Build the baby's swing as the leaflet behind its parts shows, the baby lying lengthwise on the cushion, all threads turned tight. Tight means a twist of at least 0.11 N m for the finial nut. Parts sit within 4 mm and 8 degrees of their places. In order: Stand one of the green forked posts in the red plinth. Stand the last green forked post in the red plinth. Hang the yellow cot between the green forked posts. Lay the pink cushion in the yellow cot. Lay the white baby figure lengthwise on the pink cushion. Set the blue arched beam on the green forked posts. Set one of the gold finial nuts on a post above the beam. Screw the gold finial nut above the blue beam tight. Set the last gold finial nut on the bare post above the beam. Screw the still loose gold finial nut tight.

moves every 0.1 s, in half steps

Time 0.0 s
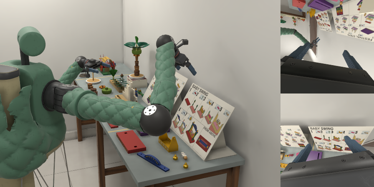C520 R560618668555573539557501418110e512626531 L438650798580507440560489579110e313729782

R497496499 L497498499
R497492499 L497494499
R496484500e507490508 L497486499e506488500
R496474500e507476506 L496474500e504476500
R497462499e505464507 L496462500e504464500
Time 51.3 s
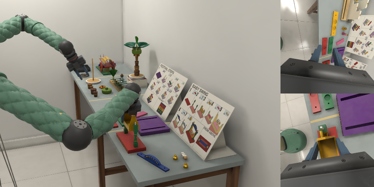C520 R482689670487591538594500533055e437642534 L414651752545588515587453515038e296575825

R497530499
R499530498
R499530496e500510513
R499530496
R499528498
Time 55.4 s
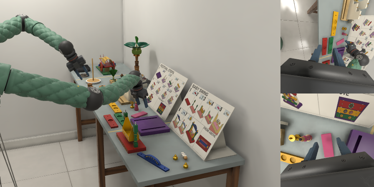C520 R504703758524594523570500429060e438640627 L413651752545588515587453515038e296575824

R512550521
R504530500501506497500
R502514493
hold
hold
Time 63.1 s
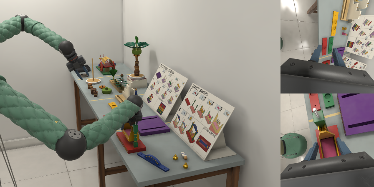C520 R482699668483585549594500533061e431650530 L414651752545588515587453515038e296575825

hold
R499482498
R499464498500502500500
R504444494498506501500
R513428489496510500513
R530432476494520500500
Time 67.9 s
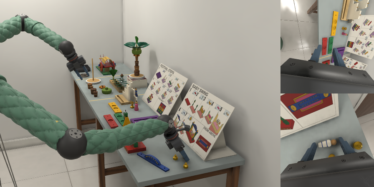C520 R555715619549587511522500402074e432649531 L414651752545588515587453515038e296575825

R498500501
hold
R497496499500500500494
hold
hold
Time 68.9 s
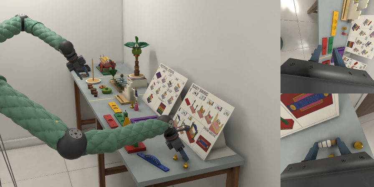C520 R555715619548587511522500402059e432649531 L414651752545588515587453515038e296575825

R498496501500500500494
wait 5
R497498499
hold
hold
R497480499
R496458500e511484507
R493430503
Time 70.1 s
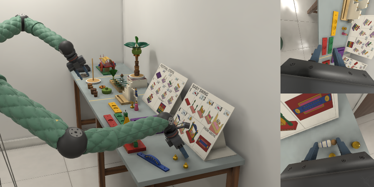C520 R555710620549587511522500402059e433648530 L414651752545588515587453515038e296575825

R488414507
R473404514500498500500
R460402524500496500500
R449408530500496500500
R444412532500496500500
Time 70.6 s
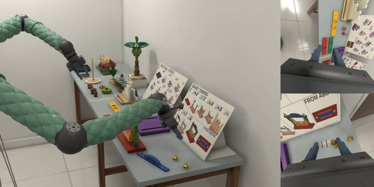C520 R547689624549586512524500403059e433640524 L414651752545588515587453515038e296575825

R436418539500496500500
R430424541498496501500
R424436543499496503500
R418444548501496502500
R413456552
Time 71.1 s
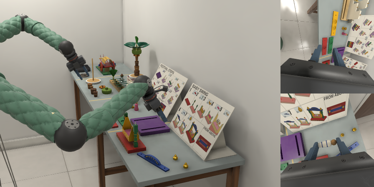C520 R526669637548587514528500404059e434636521 L414651752545588515587453515038e296575825

R409468553500496500500e508500516
R407486554500496500500
R409498553500496500500
R409516553501496502500
R413530552501496502500
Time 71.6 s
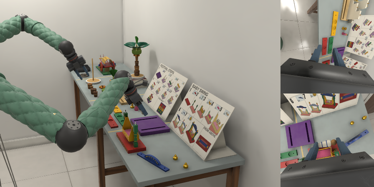C520 R502669651547587515531500405059e434638524 L414651752545588515587453515038e296575825

R419548545500496500500
R426558542500496500500
R442568532500496500500
R461572521
R478558510
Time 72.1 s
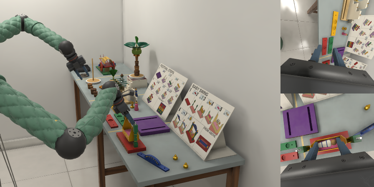C520 R487686660547587516534500406059e432648528 L413651752545588515587453515038e296575825

R492534501
R497514497
hold
R499498498
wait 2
R499496498
R501496497
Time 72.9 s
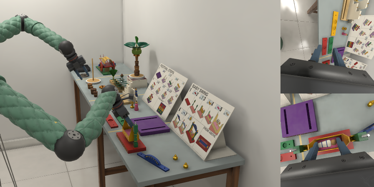C520 R487690660547587516534500406059e431650529 L413651752545588515587453515038e296575825

hold
hold
hold
R499502496
R499506496
R499508496e502500506
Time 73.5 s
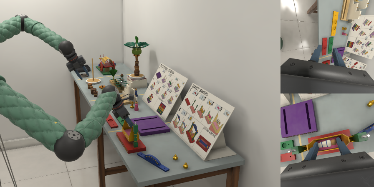C520 R487691660547587516534500406059e430650528 L413651752545588515587453515038e296575825

R499508496
R499508496502502499500
R497510497
R497516497
R499522496
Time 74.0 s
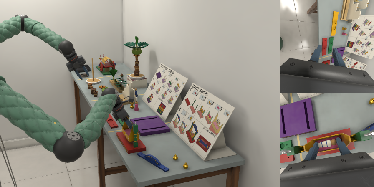C520 R487694660547587517533500406059e430651528 L413651752545588515587453515038e296575825

R499526498
R497526499
R497522499
R497514499
R499506498
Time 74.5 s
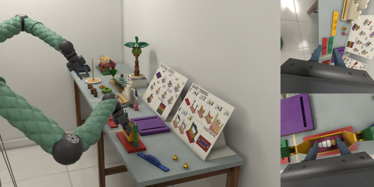C520 R487701660547587517533500406059e428654528 L414651752545588515587453515038e296575825

R499500498
hold
hold
R499500498500500500515
hold
hold
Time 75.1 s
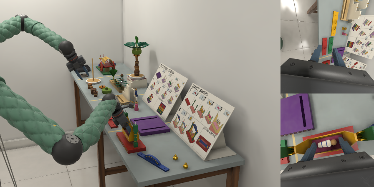C520 R487701660547586517533500406074e428654528 L414651752545588515587453515038e296575825

hold
R497486499
R497470499
R499448498
R499430498
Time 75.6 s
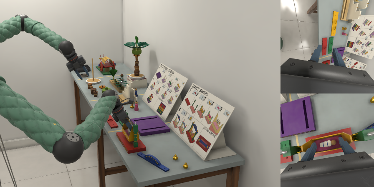C520 R487696660547586517533500406074e429652528 L414651752545588515587453515038e296575825

R499418496501500502494
R500412496499498503500e522466507
R505420490499490503500e518460497
R511432479498476507500
R517450466499468509494
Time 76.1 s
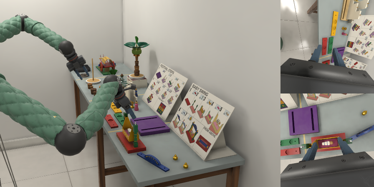C520 R489674656542588521544501410062e433642525 L414651752545588515587453515038e296575825

R521466458500464511500
R521480458502462510494
R521484460502460510500
R523488459503462507494
R521492460503462507500
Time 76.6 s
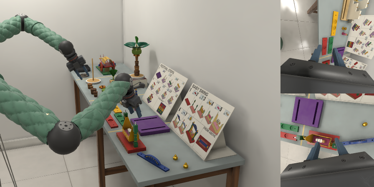C520 R494670647527591532569506428050e430634514 L414651752545588515587453515038e296575825

R521498458505462507494
R521500458507462506500
R521504458506462504494
R524506457508460504500
R523510457508460504496
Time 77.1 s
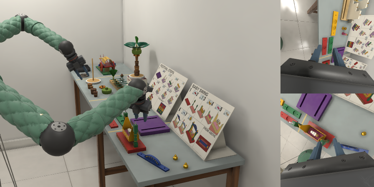C520 R501672635506589544591513460034e426632506 L414651752545588515587453515038e296575825

R520512461510462503500
R518514461511464502500
R520518461511462502500
R518520461513464501500
R518522463515464501500
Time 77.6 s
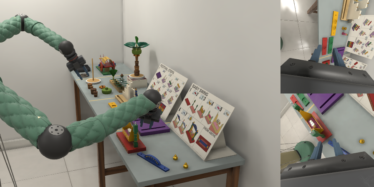C520 R507677624488584553598518495034e424634505 L414651752545588515587453515038e296575825

R516524464515464501500
R516526468517464500500
R515530467519466499500
R513532467519466499500
R513532472519466499500
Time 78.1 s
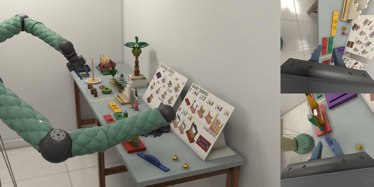C520 R511685615469574559594516529034e424639508 L414651752545588515587453515038e296575825

R512534474521466499500
R510536475523468498500
R508538476525470497500
R508540476525470497500
R509546478523470498500
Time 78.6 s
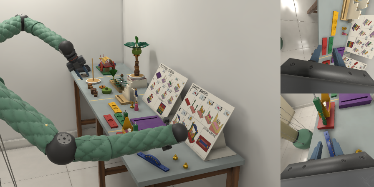C520 R515696608452561563582505557034e426647517 L414651752545588516587453515038e296575825

R506548483518476497500
R501540491510486498500
R499526496504494499500
hold
hold
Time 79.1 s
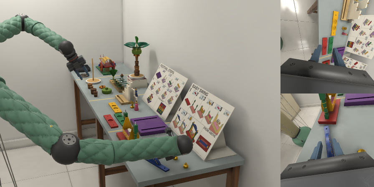C520 R516705606447557563576500565034e428651525 L414651752545588515587453515038e296575825

hold
hold
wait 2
R497498503
R495496504
hold
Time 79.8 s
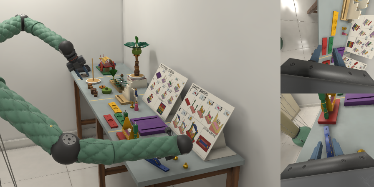C520 R516705607447557563576500565034e428651525 L414651752545588515587453515038e296575825

hold
hold
R494504502
R492514507
R488524513
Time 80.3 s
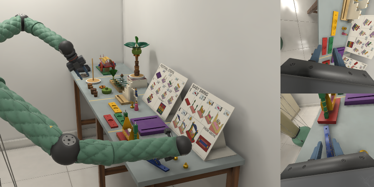C520 R515707608447557563576500565034e428652525 L414651752545588515587453515038e296575825

R485528516
R484524514
R489516511
R493506505
hold
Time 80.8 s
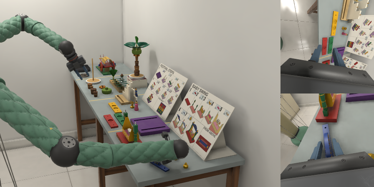C520 R512713611447557563576500565034e427655526 L414651752545588515587453515038e296575825

hold
R498496501500500500466
hold
hold
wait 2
R496496500
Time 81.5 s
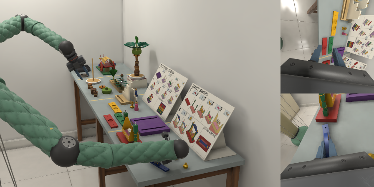C520 R513713611447557563576500565012e427655527 L414651752545588515587453515038e296575825

hold
hold
hold
R498480501
R496460500
R489436498499502498500
